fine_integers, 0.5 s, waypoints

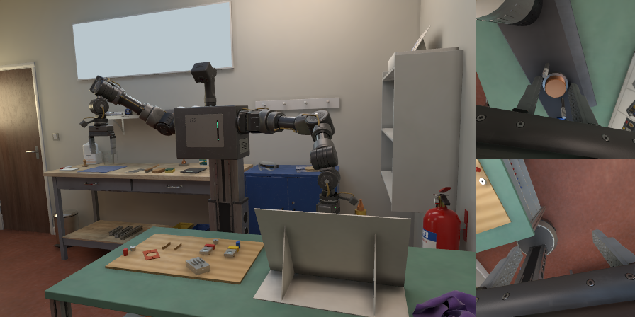R 454 -365 390, 0 0 -100, 0 -100 0, 110. L 443 665 91, 0 0 -100, 99 -17 0, 42. Base. Camera 1714 855 557, -91 -39 -14, -39 92 -4
45407,-36456,39038,31416,-1,-8,11000,44334,66492,9085,-24000,-20231,21,4183,0,0,0

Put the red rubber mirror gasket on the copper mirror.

45410,-36476,39033,31416,-1,5,11000,45940,64072,15235,-24401,-19790,-2,4183,-2,-1,3
